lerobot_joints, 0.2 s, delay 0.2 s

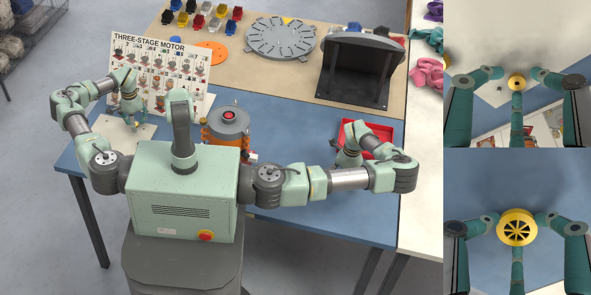R joints 90 80 -112 103 -118 81 -100, 382 -495 815, 0 0 -100, 18 -98 0, 52, tips 0 -35 146, 29 18 145, -29 18 145. L joints 83 42 -98 77 -119 92 79, 570 310 825, 0 0 -100, 31 95 0, 42, tips 0 29 146, 26 -15 147, -25 -15 146. Torso joints 342. Base. Camera -789 -188 2211, 67 8 -74, 11 -99 0
{"right_j1.pos": 90.2, "right_j2.pos": 80.4, "right_j3.pos": -111.7, "right_j4.pos": 103.3, "right_j5.pos": -118.5, "right_j6.pos": 81.2, "right_j7.pos": -99.6, "right_grip.pos": 37, "right_thumb_x.pos": 0.0, "right_thumb_y.pos": -34.7, "right_thumb_z.pos": 145.6, "right_index_x.pos": 29.0, "right_index_y.pos": 17.7, "right_index_z.pos": 145.3, "right_middle_x.pos": -29.2, "right_middle_y.pos": 17.5, "right_middle_z.pos": 145.5, "left_j1.pos": 83.2, "left_j2.pos": 42.4, "left_j3.pos": -97.6, "left_j4.pos": 76.6, "left_j5.pos": -119.3, "left_j6.pos": 91.7, "left_j7.pos": 79.3, "left_grip.pos": 30, "left_thumb_x.pos": 0.0, "left_thumb_y.pos": 29.2, "left_thumb_z.pos": 146.4, "left_index_x.pos": 25.5, "left_index_y.pos": -14.8, "left_index_z.pos": 146.5, "left_middle_x.pos": -25.1, "left_middle_y.pos": -14.5, "left_middle_z.pos": 146.1, "t1.pos": 341.8, "forward.pos": 0.0, "left.pos": 0.0, "turn_left.pos": 0.0}

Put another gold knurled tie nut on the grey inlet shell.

{"right_j1.pos": 90.2, "right_j2.pos": 80.4, "right_j3.pos": -111.7, "right_j4.pos": 103.3, "right_j5.pos": -118.5, "right_j6.pos": 81.2, "right_j7.pos": -99.6, "right_grip.pos": 27, "right_thumb_x.pos": 1.0, "right_thumb_y.pos": -19.1, "right_thumb_z.pos": 140.6, "right_index_x.pos": 3.7, "right_index_y.pos": 4.0, "right_index_z.pos": 134.3, "right_middle_x.pos": -5.4, "right_middle_y.pos": 6.3, "right_middle_z.pos": 135.5, "left_j1.pos": 83.0, "left_j2.pos": 42.3, "left_j3.pos": -97.6, "left_j4.pos": 76.5, "left_j5.pos": -119.4, "left_j6.pos": 91.7, "left_j7.pos": 79.7, "left_grip.pos": 17, "left_thumb_x.pos": 0.0, "left_thumb_y.pos": 21.6, "left_thumb_z.pos": 146.4, "left_index_x.pos": 17.9, "left_index_y.pos": -10.2, "left_index_z.pos": 146.0, "left_middle_x.pos": -18.0, "left_middle_y.pos": -10.4, "left_middle_z.pos": 145.6, "t1.pos": 341.8, "forward.pos": 0.0, "left.pos": -0.1, "turn_left.pos": 0.0}
